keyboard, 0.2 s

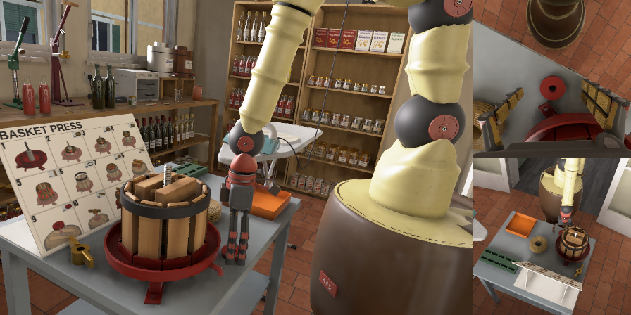R 40 436 680, 0 100 0, 6 0 -100, 124. Base. Camera 460, 3 29 96, 99 -11 0

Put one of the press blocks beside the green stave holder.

> r9 s1
